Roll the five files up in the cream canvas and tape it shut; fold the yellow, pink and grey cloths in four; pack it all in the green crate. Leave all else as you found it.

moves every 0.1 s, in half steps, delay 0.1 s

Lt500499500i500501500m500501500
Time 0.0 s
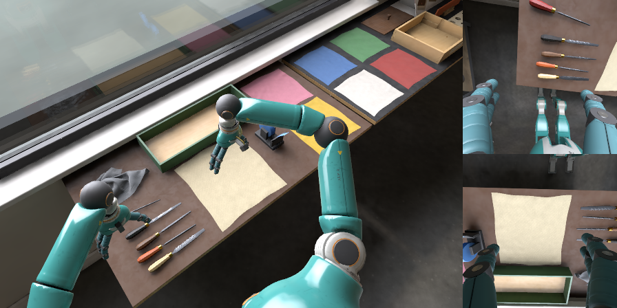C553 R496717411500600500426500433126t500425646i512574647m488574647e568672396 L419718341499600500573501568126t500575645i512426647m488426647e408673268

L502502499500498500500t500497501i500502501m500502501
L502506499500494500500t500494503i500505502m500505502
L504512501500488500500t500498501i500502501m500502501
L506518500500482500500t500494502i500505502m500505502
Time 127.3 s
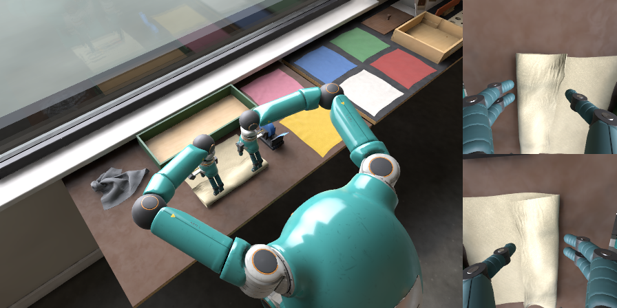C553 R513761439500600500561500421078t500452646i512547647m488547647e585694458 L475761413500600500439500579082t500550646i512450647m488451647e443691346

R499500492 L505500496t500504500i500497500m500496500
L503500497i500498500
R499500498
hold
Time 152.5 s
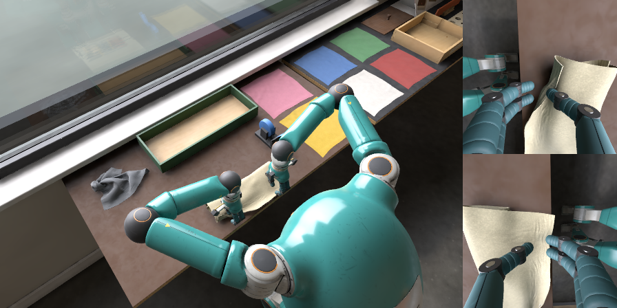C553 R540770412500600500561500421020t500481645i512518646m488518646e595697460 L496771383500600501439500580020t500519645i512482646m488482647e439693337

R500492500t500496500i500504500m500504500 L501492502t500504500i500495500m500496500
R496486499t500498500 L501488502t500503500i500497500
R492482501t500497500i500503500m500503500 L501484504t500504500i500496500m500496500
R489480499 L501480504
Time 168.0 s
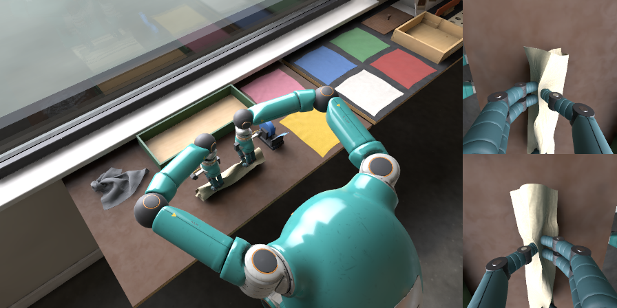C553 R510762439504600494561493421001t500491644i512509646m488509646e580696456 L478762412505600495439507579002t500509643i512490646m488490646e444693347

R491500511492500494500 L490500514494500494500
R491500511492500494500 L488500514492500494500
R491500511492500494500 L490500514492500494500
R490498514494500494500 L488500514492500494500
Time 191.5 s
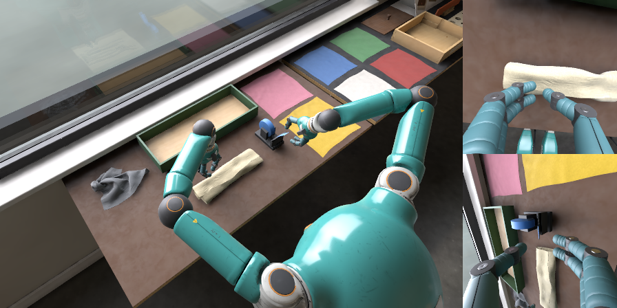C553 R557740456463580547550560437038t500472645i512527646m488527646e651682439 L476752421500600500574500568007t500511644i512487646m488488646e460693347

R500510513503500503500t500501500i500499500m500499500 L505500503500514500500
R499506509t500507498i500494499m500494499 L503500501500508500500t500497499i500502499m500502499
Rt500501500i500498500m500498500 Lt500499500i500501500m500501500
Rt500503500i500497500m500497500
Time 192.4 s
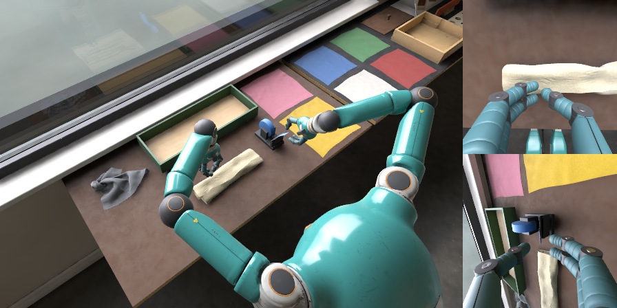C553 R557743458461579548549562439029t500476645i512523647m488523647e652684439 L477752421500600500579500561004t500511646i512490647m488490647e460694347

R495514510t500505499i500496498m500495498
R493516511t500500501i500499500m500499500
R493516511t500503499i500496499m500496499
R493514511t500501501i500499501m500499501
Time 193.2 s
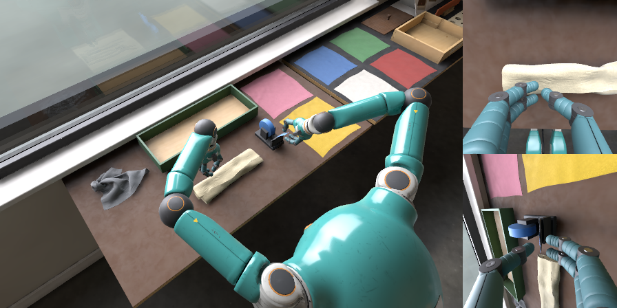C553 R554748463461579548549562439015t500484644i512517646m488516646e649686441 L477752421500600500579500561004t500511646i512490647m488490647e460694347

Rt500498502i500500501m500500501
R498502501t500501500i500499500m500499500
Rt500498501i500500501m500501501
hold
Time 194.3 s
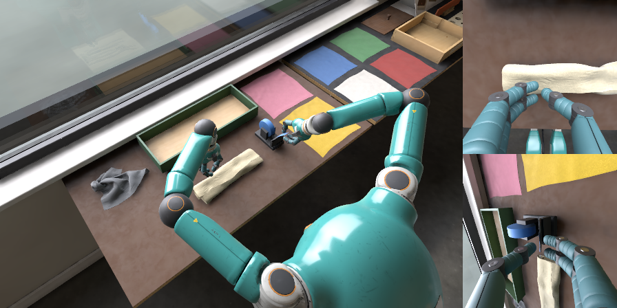C553 R553749463461579548549562439009t500486644i512513646m488513646e649687441 L477752421500600500579500561004t500511646i512490647m488490647e460694347

Rt500500501i500499500m500499500
Rt500504499i500497499m500497499
Rt500498501i500501501m500501501
Rt500502499i500498499m500498499
Rt500500501i500499501m500499501
Rt500502499i500498499m500498499
Rt500506498i500496499m500496499
Rt500501500i500499500m500499500
Rt500502500i500498500m500498500
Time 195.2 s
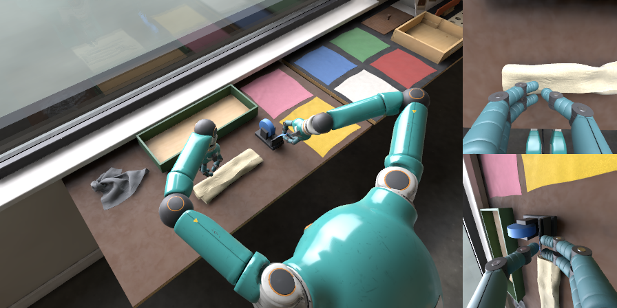C553 R553749463461579548549562439000t500492643i512509645m488509645e649687441 L477752421500600500579500561004t500511646i512490647m488490647e460694347

Rt500501502i500498501m500497501
Ri500497501
Rt500502501i500497501m500496501
Rt500504500i500495500m500495500
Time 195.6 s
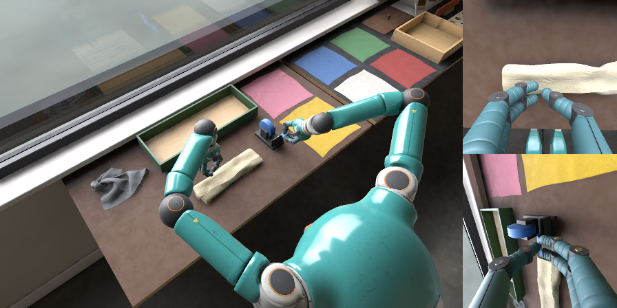C553 R553749463461579548549562439000t500492645i512507647m488506647e649687441 L477752421500600500579500561004t500511646i512490647m488490647e460694347

Rt500505500i500494500m500495500
Rt500505500m500495500
Rt500504498i500496498m500496498
Rt500509495i500492496m500491496
Rt500514494i500489495m500488495
Rt500514493i500489495
Rm500488495
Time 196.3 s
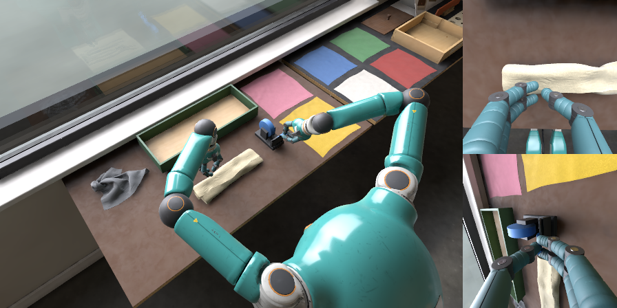C553 R553749463461579548549562439000t500494646i512503647m488503648e649687441 L477752421500600500579500561004t500511646i512490647m488490647e460694347

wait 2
R501498502
R499498503t500513494
R496498506
R494498506
R494496506
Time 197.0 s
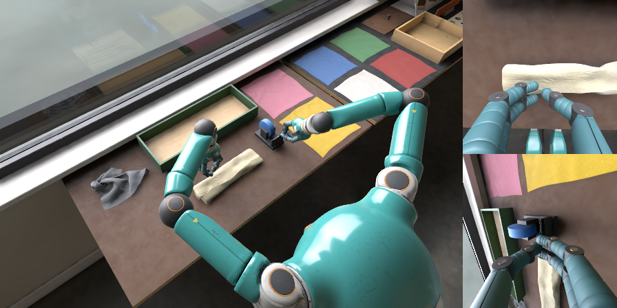C553 R553749464461579548549562439000t500494646i512503647m488503648e648687441 L477752421500600500579500561004t500511646i512490647m488490647e460694347

R494496506e492490501
R494496508e492492501
R494498508
R494498508
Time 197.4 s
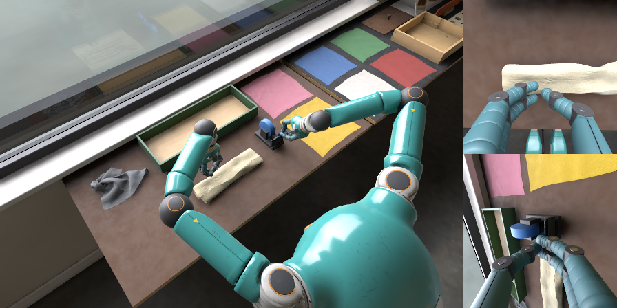C553 R552748465461579548549562439000t500495646i512503647m488503648e647686442 L477752421500600500579500561004t500511646i512490647m488490647e460694347

R492498509
R492498509
R494498508503500501500
R494498508
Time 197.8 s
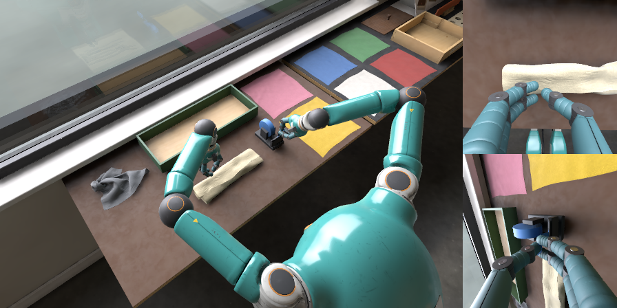C553 R550748467461579548549562438000t500495646i512503647m488503648e646686442 L477752421500600500579500561004t500511646i512490647m488490647e460694347

R492500509
R492500509
R492500509
R492500509
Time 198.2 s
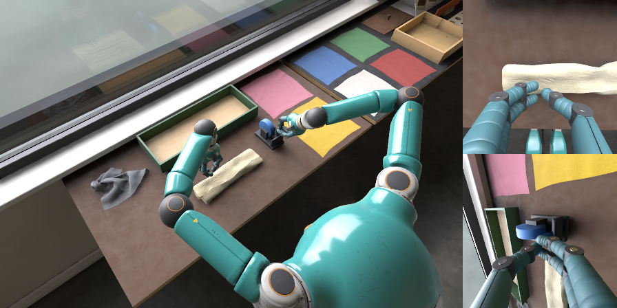C553 R549748469461578549549563439000t500495646i512503647m488503648e644686443 L477752421500600500579500561004t500511646i512490647m488490647e460694347

R494500506
R494500508
R492500509
R492502509
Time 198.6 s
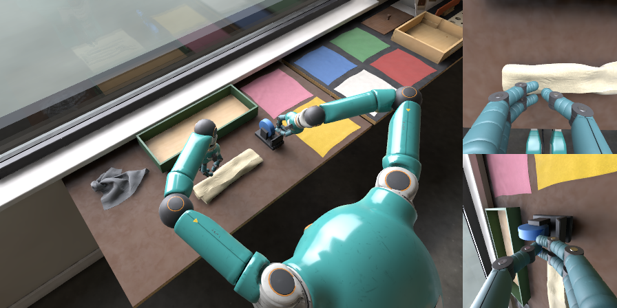C553 R547748471461578549549563439000t500495646i512502647m488503648e643687443 L477752421500600500579500561004t500511646i512490647m488490647e460694347

R492502509
R494500508
R494500506
R494500506
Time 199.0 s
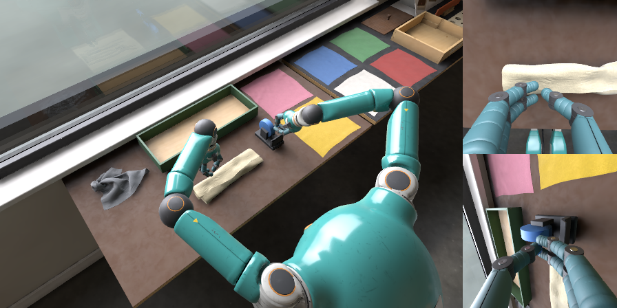C553 R546748473461578549549563439000t500495646i512502647m488503648e642687444 L477752421500600500579500561004t500511646i512490647m488490647e460694347

R492500509
R494498508
R494496508
R494492508
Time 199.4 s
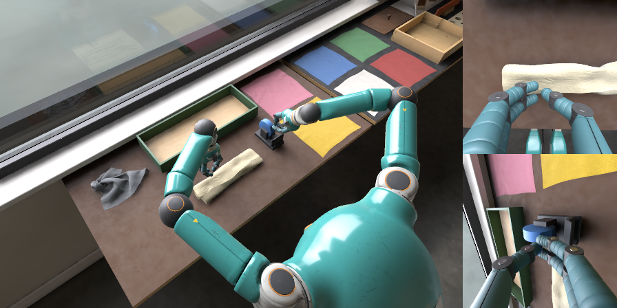C553 R544748474461578549549563439000t500495646i512502647m488503648e640688444 L477752421500600500579500561004t500511646i512490647m488490647e460694347

R494492508
R494494506
R495494504
R497492503
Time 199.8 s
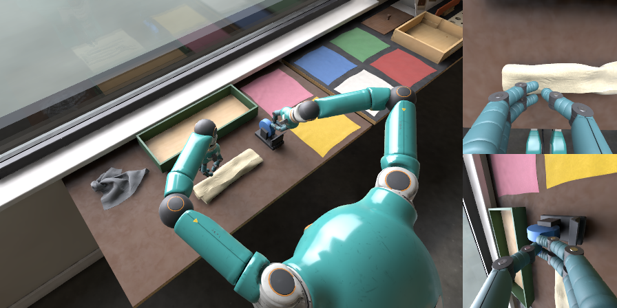C553 R543746476461578549549563439000t500495646i512502647m488503648e639687445 L477752421500600500579500561004t500511646i512490647m488490647e460694347

R497490503
R497490503
R499490503
R499490503
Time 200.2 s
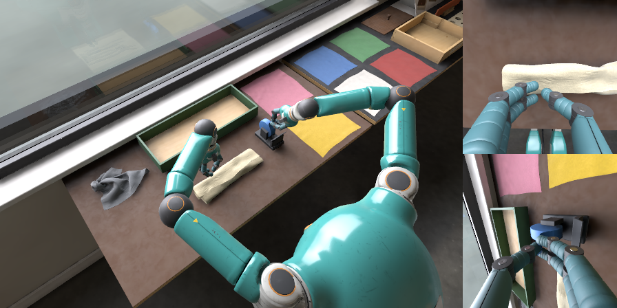C553 R542744477461578549549563439000t500495646i512502647m488503648e638687445 L477752421500600500579500561004t500511646i512490647m488490647e460694347

R499490503
R498490501
R498490501
R499488503
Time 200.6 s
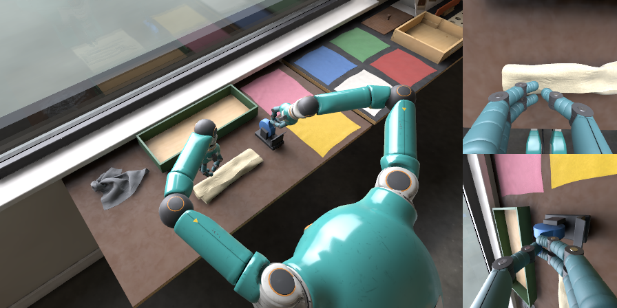C553 R542742477461578549549563439000t500495646i512502647m488503648e638686445 L477752421500600500579500561004t500511646i512490647m488490647e460694347

R499488503
R500490500
R500492500
R500494500
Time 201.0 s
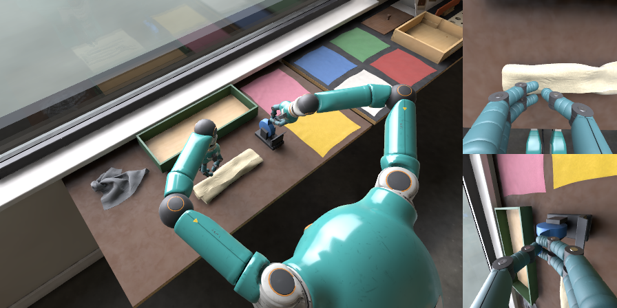C553 R542740477461578549549563439000t500495646i512502647m488503648e638686445 L477752421500600500579500561004t500511646i512490647m488490647e460694347

hold
hold
hold
hold
R495496491e496492499
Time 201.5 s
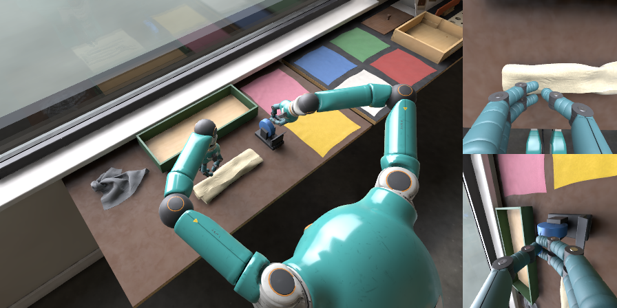C553 R542739477461578549549563439000t500495646i512502647m488503648e638685444 L477752421500600500579500561004t500511646i512490647m488490647e460694347

R490492482e492492501
R485488471503502501500e486494502
R480488462503502503500e482496504
R475492455503502503500e472496505
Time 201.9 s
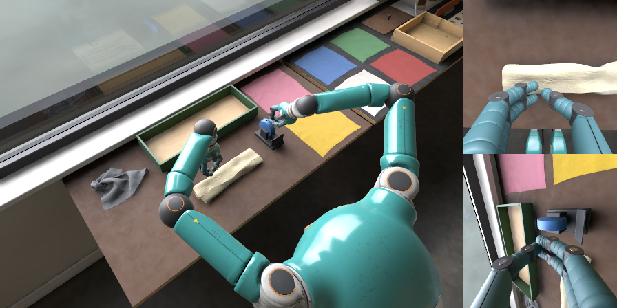C553 R539737473461577550547564439000t500495646i512502647m488503648e637684445 L477752421500600500579500561004t500511646i512490647m488490647e460694347

R472496450505502503500
R465500444506502504500
R462504439506500504500
R457510432506500504500
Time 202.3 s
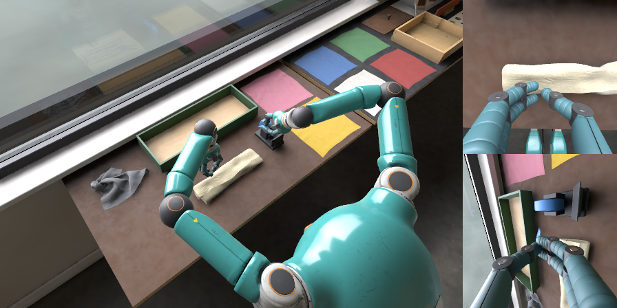C553 R532736461459574553545567441000t500495646i512502647m488503648e629684446 L477752421500600500579500561004t500511646i512490647m488490647e460694347

R454514429506500506500e428506504
R453518425508500506500
R451518425508500504500
R452520427506500504500
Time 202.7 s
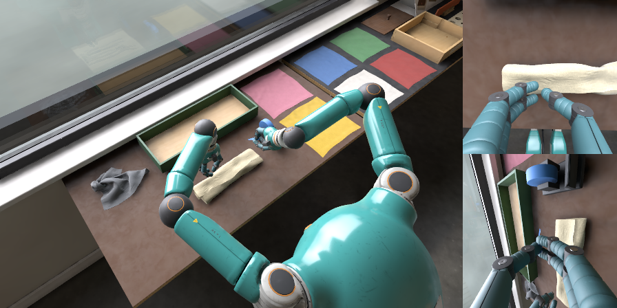C553 R521739446456569557542572445000t500495646i512503647m488503648e614686448 L477752421500600500579500561004t500511646i512490647m488490647e460694347

R453522431506500506500e412518486
R457524438506500506500e417518483 Le502490499
R460522446506500504500e424520478
R465522455506500504500e437520480
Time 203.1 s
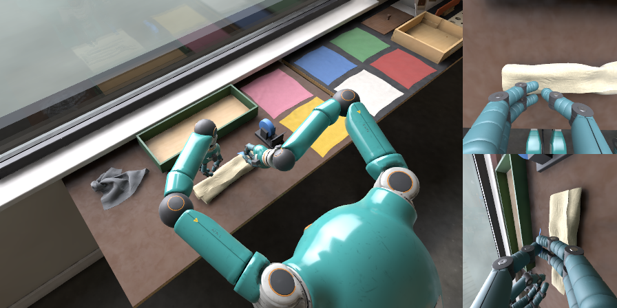C553 R511744431453564561539577449000t500495646i512503647m488503648e594690445 L477752421500600500579500561004t500511646i512490647m488490647e460693347

R469522464505500503500
R472522473503500501500
R476522476
R479522479
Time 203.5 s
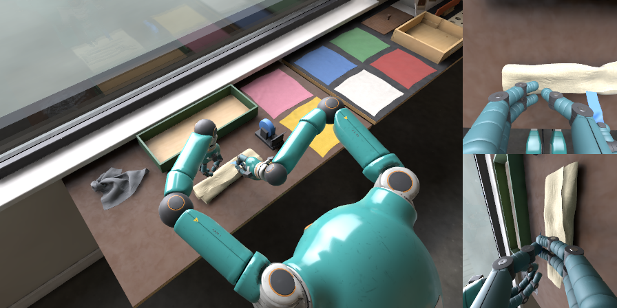C553 R504749424452562563537579451000t500495646i512503647m488503648e582695441 L477752421500600500579500561004t500511646i512490647m488490647e460693347

R481520481
R484520484
R488520489
R494516494
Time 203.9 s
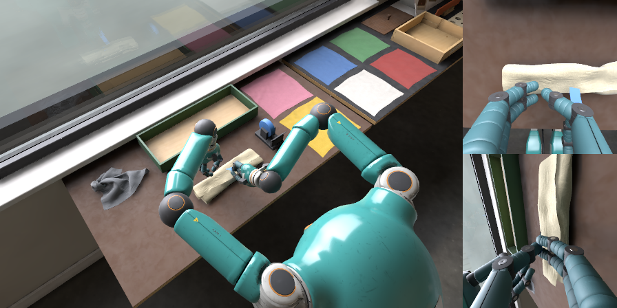C553 R500753420452562563537579451000t500495646i512503647m488503648e576699438 L477752421500600500579500561004t500511646i512490647m488490647e460693347

R497512497
R497506499
hold
hold
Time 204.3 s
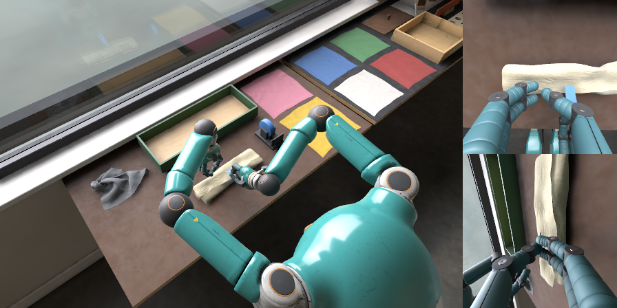C553 R499755420452562563537579451000t500495646i512503647m488503648e575701437 L477752421500600500579500561004t500511646i512490647m488490647e460693347

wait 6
R498502501 L503502503
R497506503 L508502506
R497510505 L513504506
R497510505 L515504508
